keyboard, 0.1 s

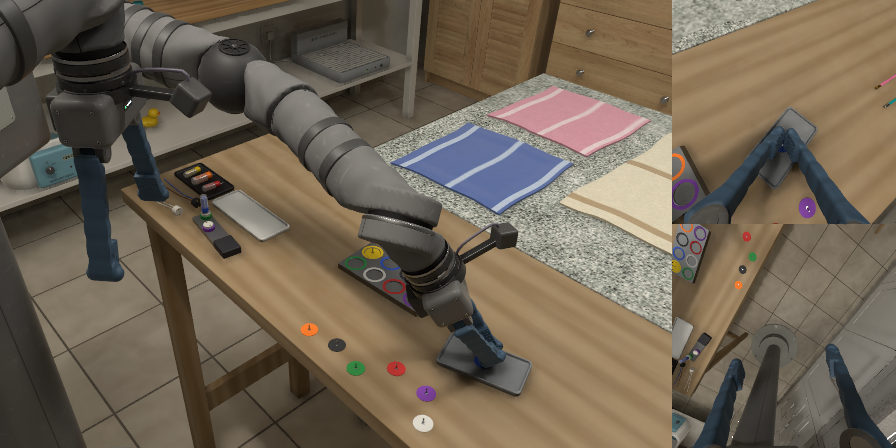R -213 379 528, 0 100 0, -9 0 -100, 124. L 204 613 573, 53 85 0, 0 0 -100, 1. Camera 1487, 0 58 82, 100 0 0

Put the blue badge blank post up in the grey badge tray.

L> z10
